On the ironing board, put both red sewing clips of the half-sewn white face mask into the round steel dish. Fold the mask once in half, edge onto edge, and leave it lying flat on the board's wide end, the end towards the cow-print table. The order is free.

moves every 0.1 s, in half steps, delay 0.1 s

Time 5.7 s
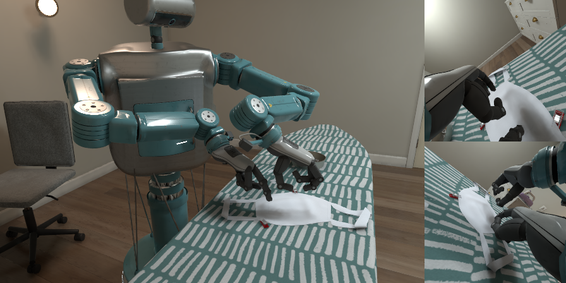C518 R518589412513598484563479425000t532578595i528610621m506540564e428537411 L545582399508600498402508520010t517471607i518435608m506457575e565539464

L423520458501464510500e419476428
L424520459501464510500e416482438
L435518465500470507500e422484451
L461510479500482504500e452486471
L484504492499492502500e481490489
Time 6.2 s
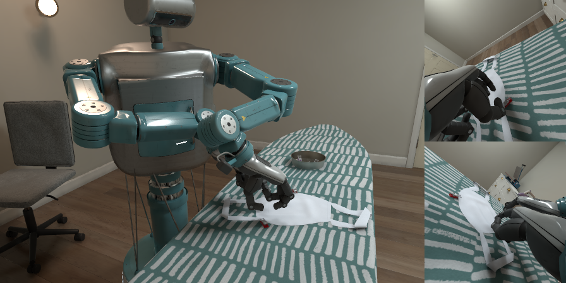C518 R518589412513598484563479425000t532578595i528610621m506540564e428538411 L526587389501600500401501489010t517471607i518435608m506457575e544532446

hold
hold
hold
hold
R502516501e498520508 L503514499500504500500e502498501
R502530501e496540514 L503526499500506500500e502496501
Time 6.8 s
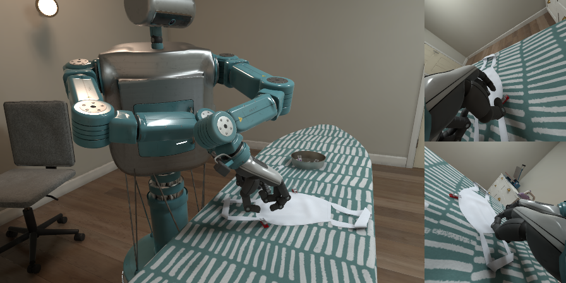C518 R518589412513598484563479425000t532578595i528610621m506540564e428537411 L525588389500600500401500487010t517471607i518435608m506457575e541530444

R502534501e495542516 L502530501e500502500
R501530498e495532513 L500528500500502500500
R500522500e497524510 L500522500
R500514500e497516505 L500514500
R500510500e498510503 L500508500
